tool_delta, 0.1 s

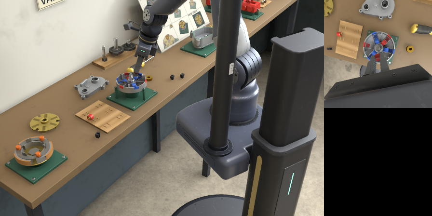R -100 759 1324, -32 95 3, 13 1 99, 14. Base. Camera 894, -1 58 81, 100 1 0

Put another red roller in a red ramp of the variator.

R491505503500500498486 B500500500
